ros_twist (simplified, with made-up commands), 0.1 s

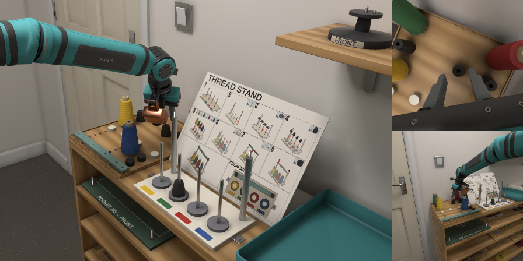R 760 -154 88, 35 12 -93, 33 -94 0, 40. Camera -221 -841 648, 77 44 -46, 52 -86 4

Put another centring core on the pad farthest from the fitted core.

twist: {linear: {x: 0.000, y: 0.000, z: 0.000}, angular: {x: 0.00, y: 0.00, z: 0.00}}
gripper: {position: 0.040}
